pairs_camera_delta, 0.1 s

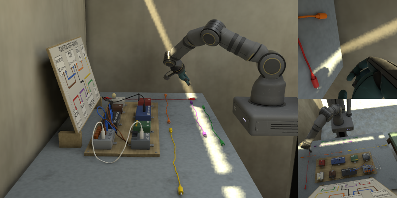R 217 -75 1794, 63 75 18, 3 -25 97, 12, tips 14 22 90, 14 57 92, 5 37 62. Base. Camera 470, 1 -97 -26

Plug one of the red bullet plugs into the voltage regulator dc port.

position x=+16 y=+39 z=+15 rotation rx=+0.0 ry=+2.4 rz=-9.1 grip=+1 thumb thumb_x=+0 thumb_y=-1 thumb_z=+1 index index_x=+0 index_y=+1 index_z=+0 middle middle_x=+0 middle_y=+0 middle_z=+0
